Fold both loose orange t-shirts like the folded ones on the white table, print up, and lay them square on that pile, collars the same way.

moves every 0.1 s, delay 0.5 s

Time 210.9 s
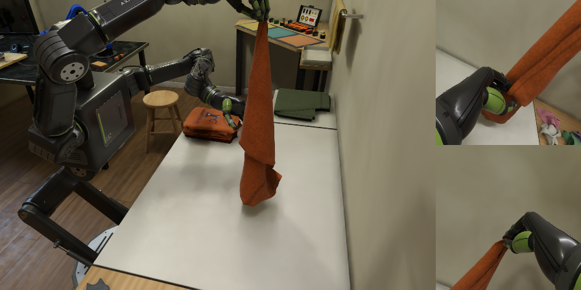C535 R524539445569571487570429487000t513540625i519551626m503551626r488544620l472549609e413553418 L516618453521540411403500477029t516475625i521431625m504431625r488431622l472429610e481607565

hold
hold
hold
hold
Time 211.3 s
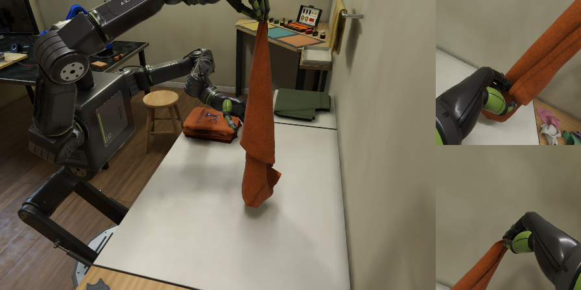C535 R523539445569571487570429487000t513540625i519551626m503551626r488544620l472549609e413553418 L516619453521540411403500477029t516475625i521431625m504431625r488431622l472429610e482608564

hold
hold
hold
hold
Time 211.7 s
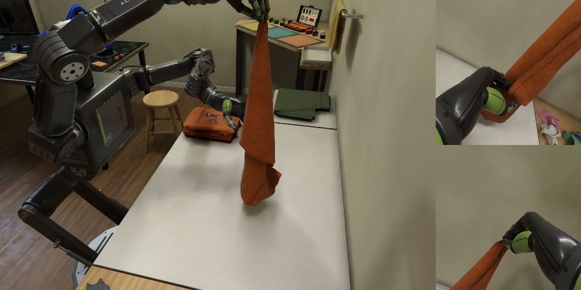C535 R524539445569571487570429487000t513540625i519551626m503551626r488544620l472549609e413553418 L516619453521540411403500477029t516475625i521431625m504431625r488431622l472429610e482608564

hold
hold
hold
hold
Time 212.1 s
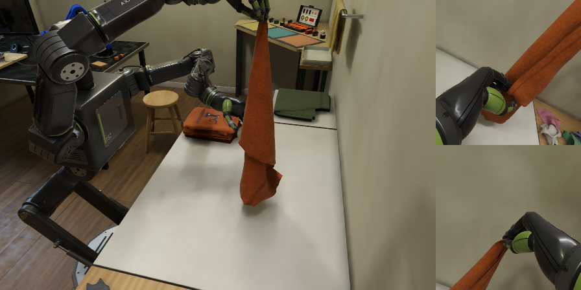C535 R524539445569571487570429487000t513540625i519551626m503551626r488544620l472549609e413553418 L516619453521540411403500477029t516475625i521431625m504431625r488431622l472429610e482608564

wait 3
L497498499t500496499i500502500m500501500r500505500l500506500
L496497498t500491498i500505499m500502499
L496497497t500496500i500502500m500501500r500505500
L497498496t500491498i500505499m500503499
L499499496t499500501i500503501m500504501
L500499497t499499501i500504501r500505500l500506499
L500500498t500500501i500504500m500504500
L500500498t500497501i500507500m500506500r500505500l500506500
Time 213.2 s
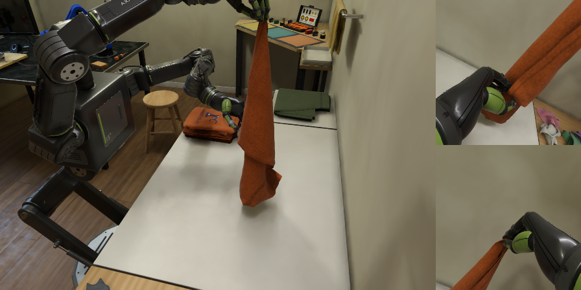C535 R524539445569571487570429487000t513540625i519551626m503551626r488544620l472549609e413553418 L515618452521540411403500477020t516469623i521435625m504433625r488436622l472435610e482608564

Lt500496500i500507500r500505500l500505500
Lt500495500i500506500m500505500r500505500l500505500
Lt500494500i500507500m500506500r500505500l500506500
Lt500495500i500507499r500505500l500505500
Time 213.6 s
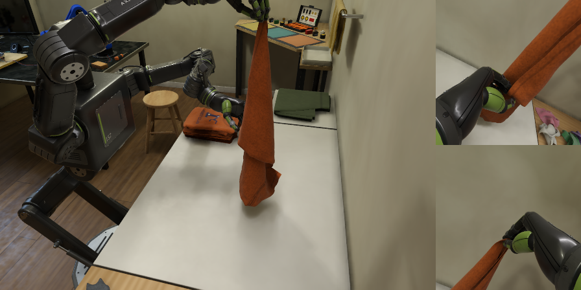C535 R524539445569571487570429487000t513540625i519551626m503551626r488544620l472549609e413553418 L515618451521540411403500477015t515468624i521438626m504436626r488440622l472438609e482608563

Lt500495500i500506499m500505500r500505500l501505500
Lt500492499i500506498m500506499r500505500
Lm500506500
Lt500495499i499504499m500503500l500501500
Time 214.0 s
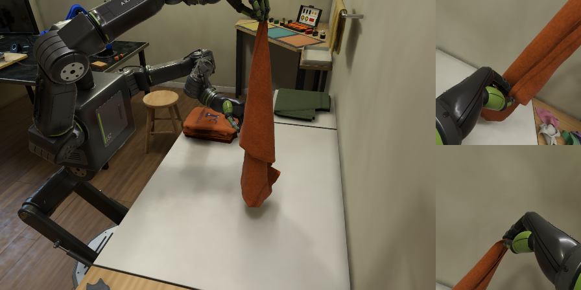C535 R524539445569571487570429487000t513540625i519551626m503551626r488544620l472549609e413553418 L515619450521540411403500477004t515463625i521446626m504443625r488446622l472445609e482608562

Lt502485495i498509497m500503498
Lt503475490i498515494m501505496
Lt504469486i498518492m501507495
hold
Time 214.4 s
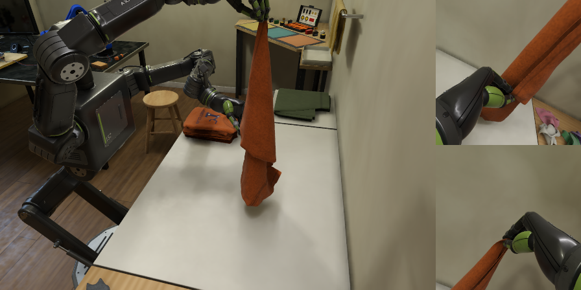C535 R524539445569571487570429487000t513540625i519551626m503551626r488544620l472549609e413553418 L515619450521540411403500477000t514461626i522448626m504449626r487452622l473450609e482608562

hold
hold
hold
hold
R500499500502500500500 L495498501
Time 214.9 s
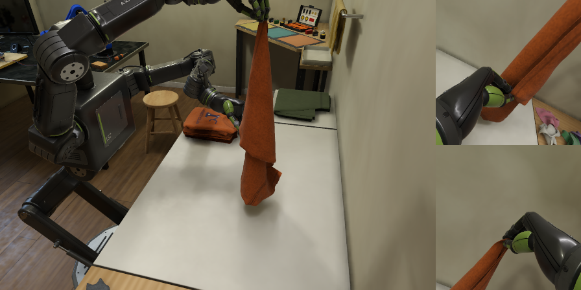C535 R524539445569571487570429487000t513540625i519551626m503551626r488544620l472549609e413553418 L515619450521540411403500477000t514458625i522449626m504448626r487453622l472451609e482608562

R501500500503500500500e507504497 L490497503501500499500
R502500501505501500500e509506496 L485495506501500498500
R503500500507501500500 L481493507
R504501501509500500500 L477491508500501498500
R505502501510500500500 L475489510501501497500e496492508
R505501501510500500500 L474488510501501497500e495488507
R505501501510500500500 L475487509501501497500e495487506
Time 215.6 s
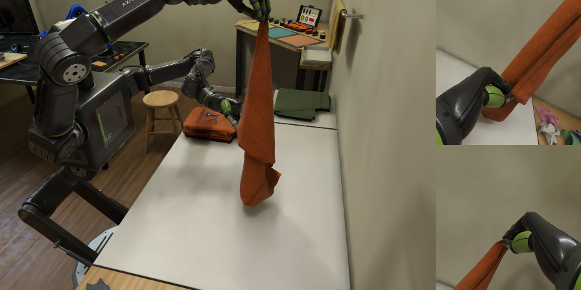C535 R524539446569571489570430485000t513540625i519551626m503551626r488544620l472549609e414554418 L513618451522541411403501477000t514458625i522449626m504448625r487453622l472451609e482607563

R505501501510501500500 L476485509501501497500
R505502501510501500500 L477484509501501497500
R505501501510500500500 L477483508501501498500
R506501501511500501500 L478482508502501498500
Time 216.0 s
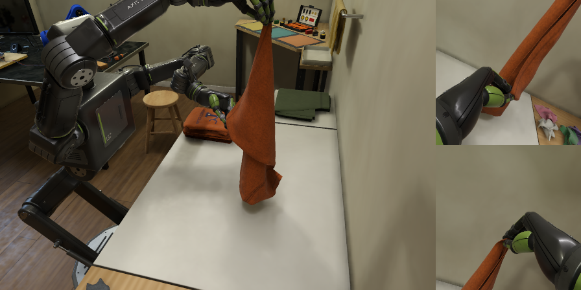C535 R527540446569572498570433476000t513540625i519551626m503551626r488544620l472549609e417556417 L503614455522541411403505478000t514457625i522449626m504448625r487453622l472451609e481605565

R505501501511500501500 L479480507502501497500
R505502501510500500500 L480480508501501497500e491483504
R505502500510501500500 L480478508501500497500
R505501501510501500500 L481478507501501497500
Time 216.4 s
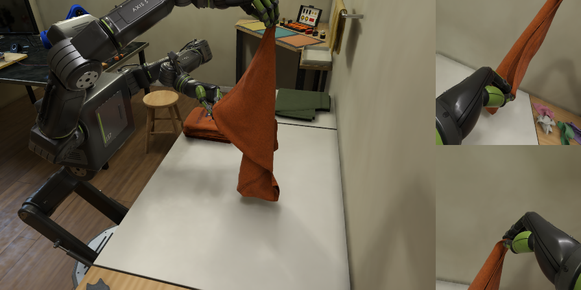C535 R530541447569572509570437465000t513540625i519551626m503551626r488544620l472549609e420557417 L493608459523541412403509479000t514457625i522449626m504448625r487453622l472451609e479600568

R505501501510500500500 L482477506501501497500
R506502500510500500500 L484476507501501498500
R506502500510500500500 L484475506501501497500
R505502501511500500500 L486474506
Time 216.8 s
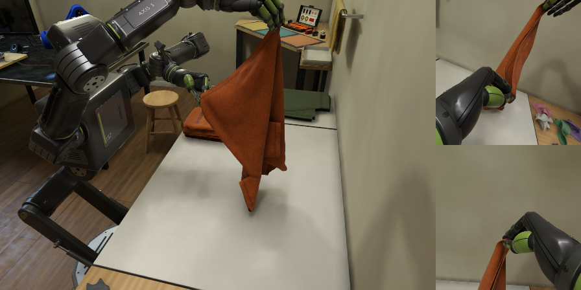C535 R533542448568571520570444456000t513540625i519551626m503551626r488544620l472549609e423559417 L485600463524541412403513480000t514457625i522449626m504448625r487453622l472451609e476593570

R504502502510501500500 L486474505501501497500e489485504
R505502501510501500500 L487473505501501497500
R505502501510500501500 L488472506501501497500
R505502501510500501500 L490471505501501497500
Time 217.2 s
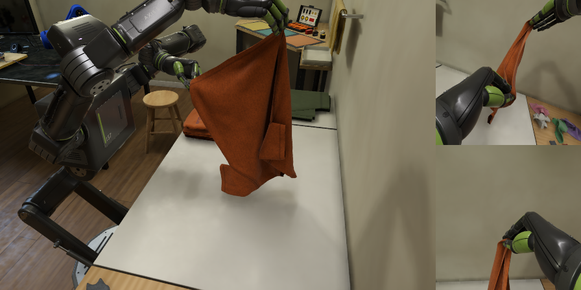C535 R536543449568567530570452448000t513540625i519551626m503551626r488544620l472549609e425561417 L478591466524542412403517481000t514457625i522449626m504448625r487453622l472451609e472587571

R505502501510500500500 L491471504
R505502501510501500500 L491470504501500497500
R505502500511501500500 L492469504501501497500e490489503
R505502502511500500500 L493469504501501497500
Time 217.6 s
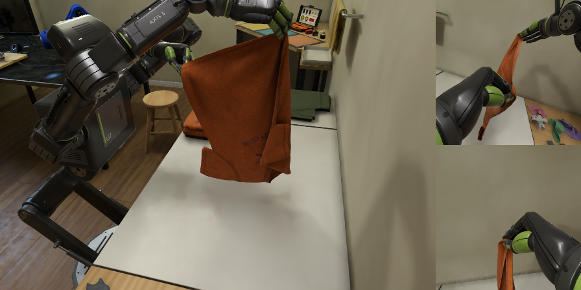C535 R538544450568562539570461441000t513540625i519551626m503551626r488544620l472549609e428563417 L473580469525542413404521483000t513457625i522449626m504448625r487453622l472451609e468581573

R505502501510500500500 L496468504500501497500
R506502501510500500500e504503503 L497468503500501497500
R505502500509501500500 L498470502501500497500
R503501501508501500500 L498474502501500498500
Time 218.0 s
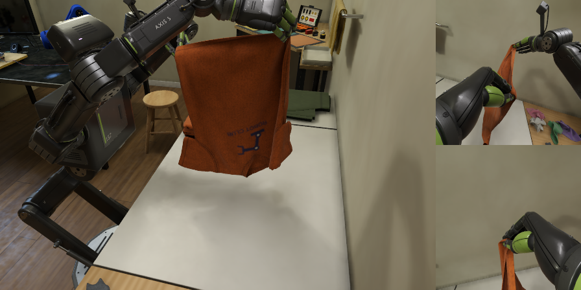C535 R541545451568556548570471435000t513540625i519551626m503551626r488544620l472549609e430565417 L469567471526542413405525484000t513457625i522449626m504448625r487453622l472451609e464576574

R502501500506500500500 L498480501500501498500
R502500500504500500500 L499486501
L499492500
hold
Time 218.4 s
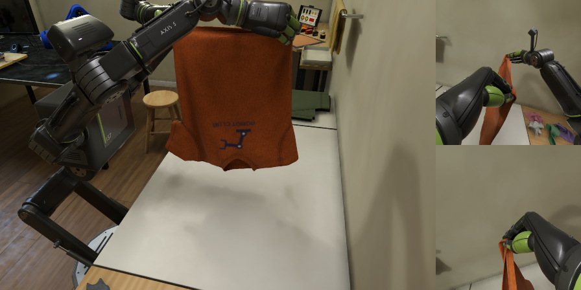C535 R544546452568547556570482431000t513540625i519551626m503551626r488544620l472549609e432567418 L468553473527542414406529485000t513457625i522449626m504448625r487453622l472451609e460572573

hold
hold
hold
L499499500
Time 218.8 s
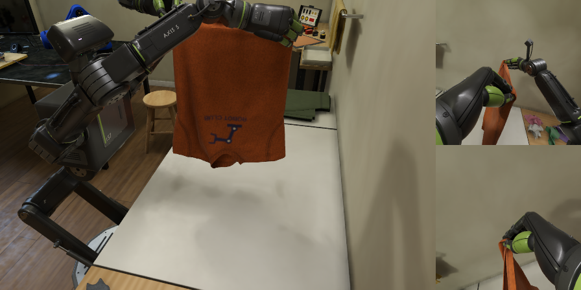C535 R546547452568544559570487430000t513540625i519551626m503551626r488544620l472549609e433568418 L469547473527542413406531486000t513457625i522449626m504448625r487453622l472451609e459570573

hold
hold
hold
hold
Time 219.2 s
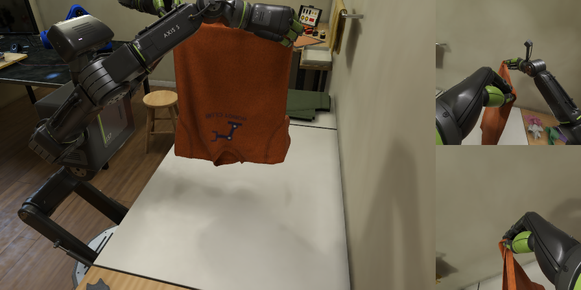C535 R546547452568544559570487430000t513540625i519551626m503551626r488544620l472549609e433568418 L468547473527542413406531486000t513457625i522449626m504448625r487453622l472451609e459570572

B500501500
B501509500
B504522500
R500499505500500500500 B506536501
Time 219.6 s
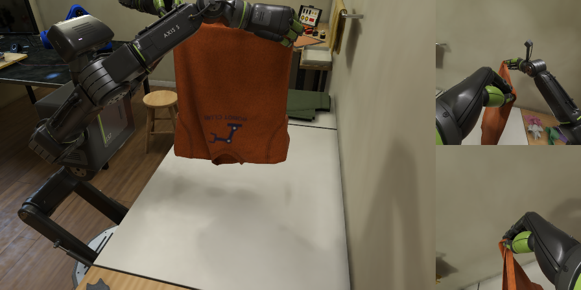C535 R546547452568544559570487430000t513540625i519551626m503551626r488544620l472549609e433568418 L469547473527542413406531486000t513457625i522449626m504448625r487453622l472451609e459570573

R503500510 B507543501
B507543502
B506536501
B503522500
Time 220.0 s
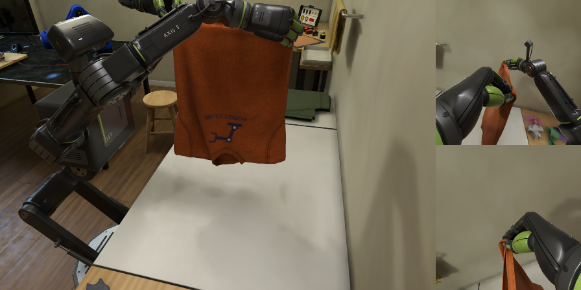C535 R546547453568543559570487430000t513540625i519551626m503551626r488544620l472549609e435568422 L469547474527543414406531486000t513457625i522449626m504448625r487453622l472451609e461570576

hold
hold
hold
hold
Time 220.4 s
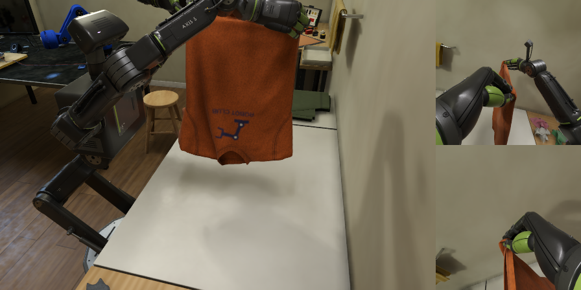C535 R555547474567545559571487430000t513540625i519551626m503551626r488544620l472549609e441568435 L478547494527542413406531485000t513457625i522449626m504448625r487453622l472451609e466571590

hold
hold
hold
hold
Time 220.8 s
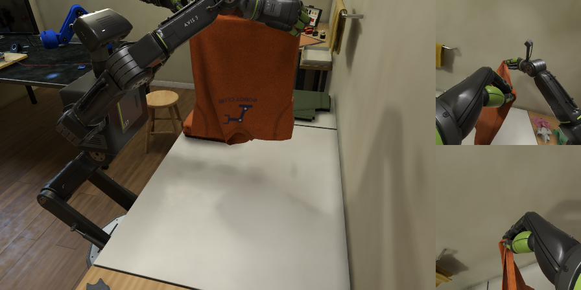C535 R554546472568543560570487430000t513540625i519551626m503551626r488544620l472549609e442568439 L477547493527543414406531486000t513457625i522449626m504448625r487453622l472451609e468569593

hold
hold
hold
R499499501
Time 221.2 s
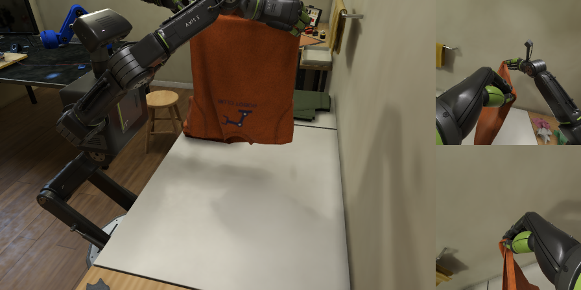C535 R555547475567544559570487430000t513540625i519551626m503551626r488544620l472549609e443568440 L478547496527542413406531485000t513457625i522449626m504448625r487453622l472451609e468570594

hold
hold
hold
hold
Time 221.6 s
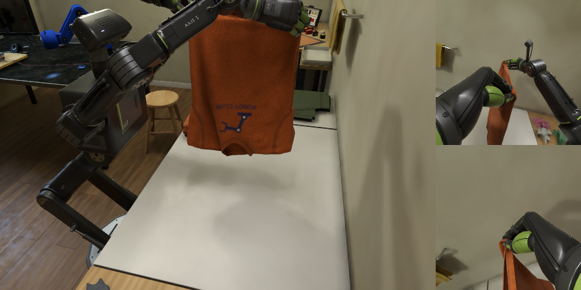C535 R555547474567544560570487430000t513540625i519551626m503551626r488544620l472549609e443568440 L478547495527542413406531486000t513457625i522449626m504448625r487453622l472451609e468570594

hold
hold
hold
hold
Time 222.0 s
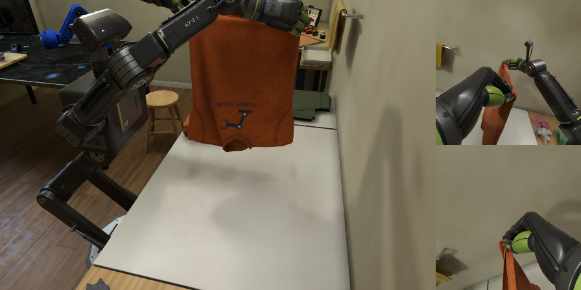C535 R555547474567544560570487430000t513540625i519551626m503551626r488544620l472549609e443568440 L478547495527542413406531486000t513457625i522449626m504448625r487453622l472451609e468570594

hold
hold
hold
hold
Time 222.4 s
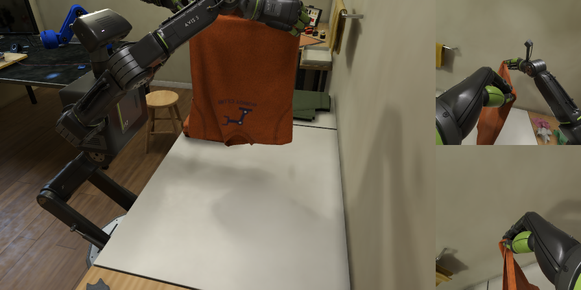C535 R555547474567544560570487430000t513540625i519551626m503551626r488544620l472549609e443568440 L478547495527542413406531486000t513457625i522449626m504448625r487453622l472451609e468570594

hold
hold
hold
hold
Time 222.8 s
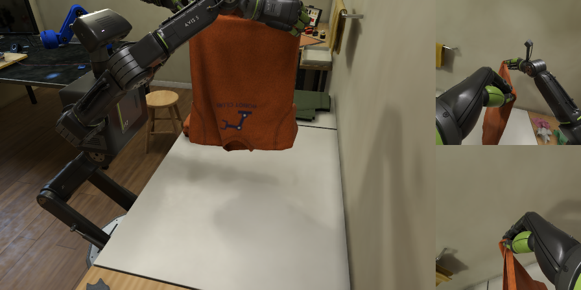C535 R555547474567544560570487430000t513540625i519551626m503551626r488544620l472549609e443568440 L478547495527542413406531486000t513457625i522449626m504448625r487453622l472451609e468570594

hold
hold
hold
hold
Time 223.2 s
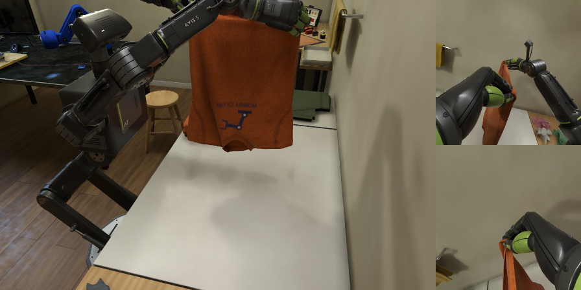C535 R555547474567544560570487430000t513540625i519551626m503551626r488544620l472549609e443568440 L478547495527542413406531486000t513457625i522449626m504448625r487453622l472451609e468570594

hold
hold
hold
hold
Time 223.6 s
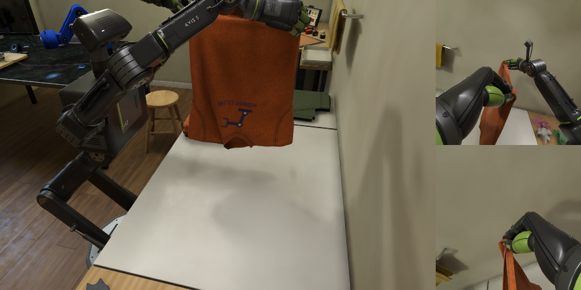C535 R555547474567544560570487430000t513540625i519551626m503551626r488544620l472549609e443568440 L478547495527542413406531486000t513457625i522449626m504448625r487453622l472451609e468570594

hold
hold
hold
hold
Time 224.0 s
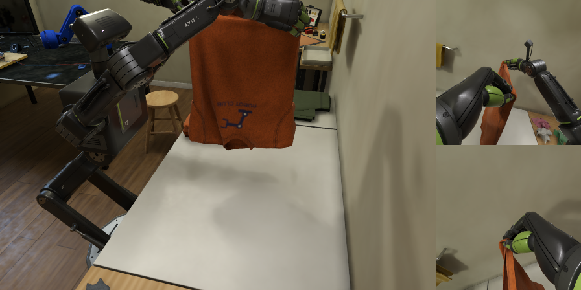C535 R555547474567544560570487430000t513540625i519551626m503551626r488544620l472549609e443568440 L478547495527542413406531486000t513457625i522449626m504448625r487453622l472451609e468570594

hold
hold
hold
hold
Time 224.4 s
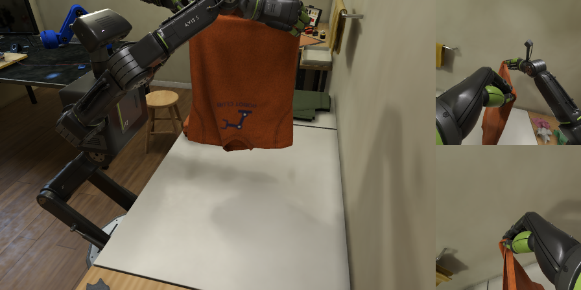C535 R555547474567544560570487430000t513540625i519551626m503551626r488544620l472549609e443568440 L478547495527542413406531486000t513457625i522449626m504448625r487453622l472451609e468570594

hold
hold
hold
hold
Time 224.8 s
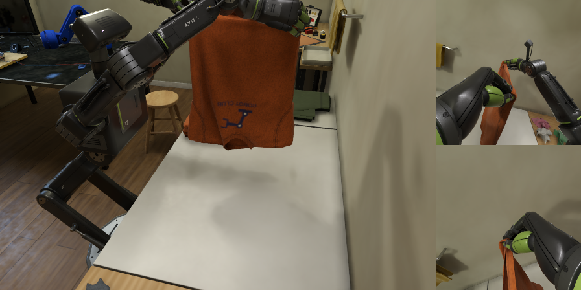C535 R555547474567544560570487430000t513540625i519551626m503551626r488544620l472549609e443568440 L478547495527542413406531486000t513457625i522449626m504448625r487453622l472451609e468570594

hold
hold
hold
hold
R500499506 L500499506
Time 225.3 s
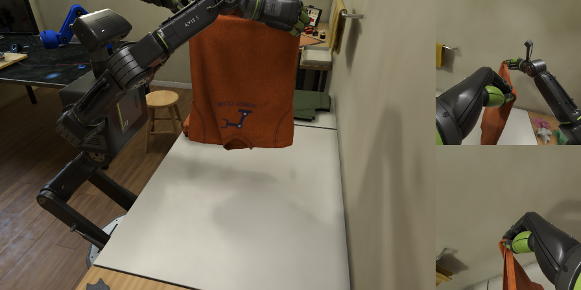C535 R555547474567544560570487430000t513540625i519551626m503551626r488544620l472549609e443568440 L478547495527542413406531486000t513457625i522449626m504448625r487453622l472451609e468570594

R502499513501499499500 L502499513
R504500521 L504499521
R506500526502499498500 L505499527500499500500
R506500529502499498500 L505499529
R506500528502499498500 L505500529501499500500
R505500525502498497500 L504501526
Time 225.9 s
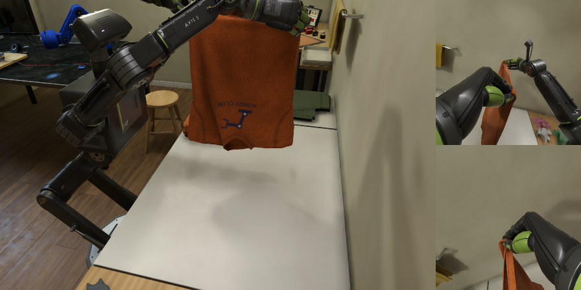C535 R555547475567544560570487430000t513540625i519551626m503551626r488544620l472549609e443568441 L478547496527542413406531486000t513457625i522449626m504448625r487453622l472451609e468571595

R505501523502498497500 L504501523500499500500
R504502519503499498500 L503501520500499500500e493510517
R503502518503499498500e509510511 L503501518501499500500
R503502514502498497500e508510507 L502502515501499500500
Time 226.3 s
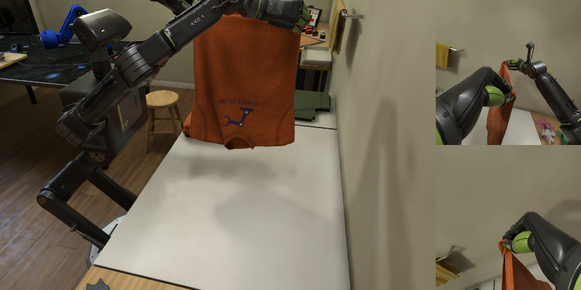C535 R558547485567541562571487431000t513540625i519551626m503551626r488544620l472549609e446569448 L481547506528542414406531485000t513457625i522449626m504448625r487453622l472451609e468576603

R503503511502498497500 L501502512
R501503509502499497500 L500503509500499500500
R500504507503499498500 L500503507500498500500
R500504504503498498500 L499503504
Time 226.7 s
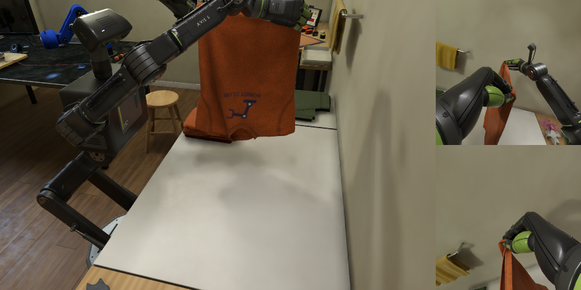C535 R561548496567537565573487432000t513540625i519551626m503551626r488544620l472549609e449572455 L484548517529543414406531484000t513457625i522449626m504448625r487453622l472451609e466581611

R500505501 L499504502501499500500
R499508498500499500500e503505492 L498508499501499501500
R497510495498500502500e503505490 L498512496501499502500
R497514493497500503500 L497515493502499503500
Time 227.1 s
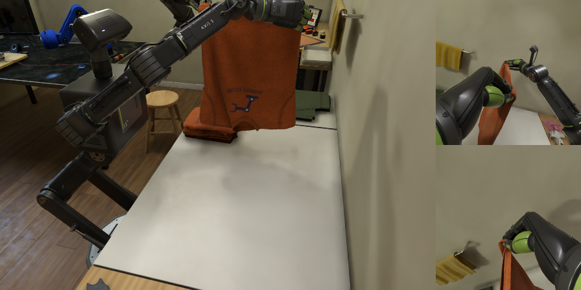C535 R563549502567533567574486434000t513540625i519551626m503551626r488544620l472549609e452574457 L485549523530543415406531482000t513457625i522449626m504448625r487453622l472451609e464585616

R496518492497500503500 L496518491502499503500
R496520490497500503500 L496520489502500503500
R496520489496501503500 L496521489502501503500
R496521488496501503500 L496521487503501503500
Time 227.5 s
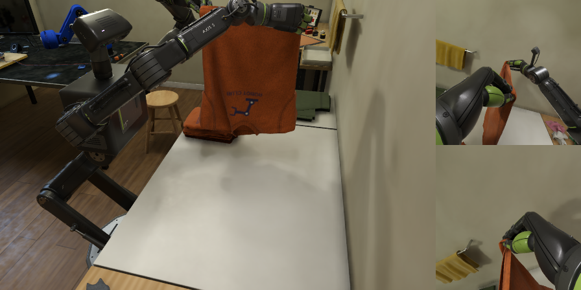C535 R563552503566530569575487435000t513540625i519551626m503551626r488544620l472549609e452576454 L486552524531544416407530481000t513457625i522449626m504448625r487453622l472451609e464586617

R496521486497501503500 L496521485503501503500
R495520481497502504500e495500484 L495520481503501504500
R494519477497503505500e494498484 L493519477503501504500e507491486
R492517473497504505500 L492517473503501503500e508488482
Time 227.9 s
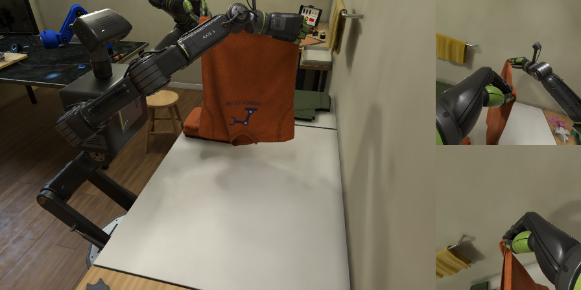C535 R562560500564536567575487435000t513540625i519551626m503551626r488544620l472549609e452577447 L485560521530547417406526481000t513457625i522449626m504448625r487453622l472451609e465586616

R491517471497504506500 L492517471503501503500
R492517470497504506500 L492519470504502504500
R492518471497505506500 L492519470504502504500
R492519471497505506500 L493519470504502503500
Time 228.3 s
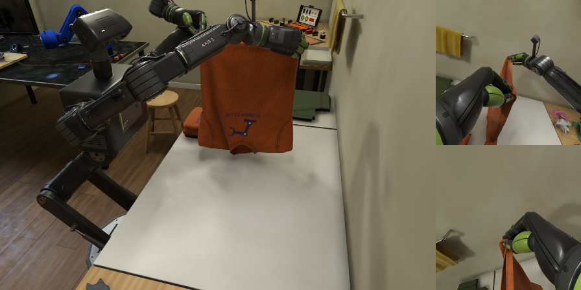C535 R561570494564543564574488434000t513540625i519551626m503551626r488544620l472549609e451578440 L484570515526552419404522483000t513457625i522449626m504448625r487453622l472451609e468586613

R492519471497505505500 L492519470503503503500
R492520471497505506500e492501486 L492520470503503503500
R492520472497506506500 L492520471504503503500
R491519472497506505500 L492520471504503502500e506495471
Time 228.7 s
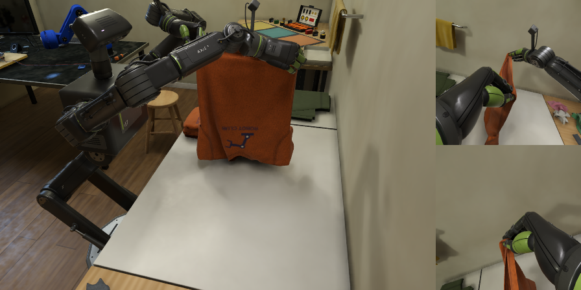C535 R558578482563551558571491430000t513540625i519551626m503551626r488544620l472549609e448578432 L481578503522557421403518486000t513457625i522449626m504448625r487453622l472451609e472581604

R492520472498506504500 L492520472503503502500e505496472
R492520473498507504500 L492520472502502502500
R492520474498507505500 L492520473503502502500
R492521474498506505500 L493521473503503502500
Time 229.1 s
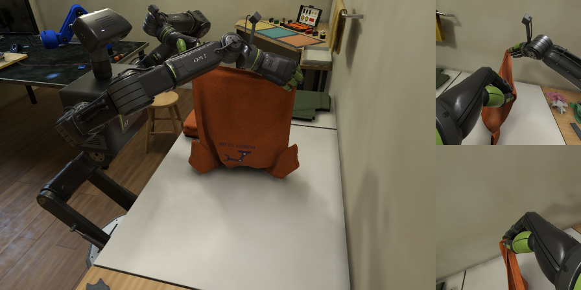C535 R555587469563559551566494425000t513540625i519551626m503551626r488544620l472549609e444579424 L478587490516562423401514490000t513457624i522449626m504448625r487453622l472451609e477578591

R493521474498506504500e495503490 L493521473502503501500
R493520474498507504500e495502492 L492521473503503501500
R492519475498507504500e496504492 L492520474503503502500
R492520475498507504500e496506491 L493520474502502502500
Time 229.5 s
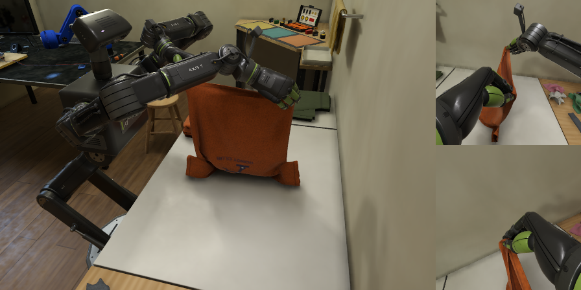C535 R552597457563564543559495420000t513540625i519551626m503551626r488544620l472549609e441580419 L475597478511566426401511495000t513457624i522449626m504448625r487453622l472451609e479577578

R493520476498506504500e497505492 L493520475502502502500
R494519477498506504500 L493519477502503502500
R494517480498505504500 L494517480502502501500
R495513486499504503500 L496513485502501501500
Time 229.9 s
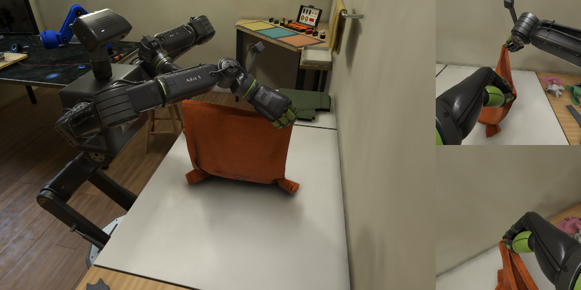C535 R549607444563570534550497414000t513540625i519551626m503551626r488544620l472549609e438582413 L471607464506571429400508500000t514457624i522449626m504448625r487453622l472451609e482579562

R496508491499503502500 L496508490501501501500
R498503496 L497504496
R499500500
hold
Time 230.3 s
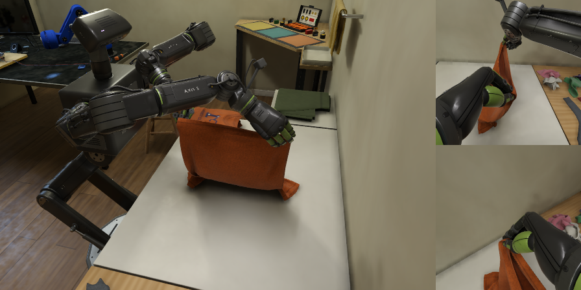C535 R546615434561574528543498410000t513540625i519551626m503551626r488544620l472549609e437583410 L469615454501573432400505503000t514457624i522449626m504448626r487453622l472451609e482581553

hold
hold
hold
L499499502
